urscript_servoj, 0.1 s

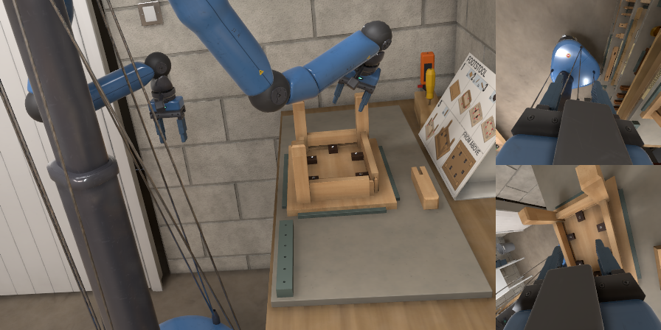R joints 17 22 84 30 -107 -36, 567 -252 233, 10 48 -87, 49 -79 -38, 64. L joints -20 -30 131 0 -102 54, 241 157 167, 0 0 -100, 57 -82 0, 56. Torso joints 831. Base. Camera -554 -1065 753, 59 67 -44, 70 -70 -13
servoj([0.2968, 0.3887, 1.4702, 0.5306, -1.8691, -0.6304]) # right
rq_move(81) # right
servoj([-0.3435, -0.5166, 2.2918, 0.0025, -1.7758, 0.9478]) # left
rq_move(102) # left
set_torso([0.831])
set_base([0.000, 0.000, 0.0000])

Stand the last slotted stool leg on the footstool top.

servoj([0.3611, 0.3628, 1.4900, 0.5699, -1.8327, -0.3898]) # right
servoj([-0.3451, -0.5164, 2.2918, 0.0021, -1.7761, 0.9492]) # left
set_base([0.000, 0.000, -0.0002])
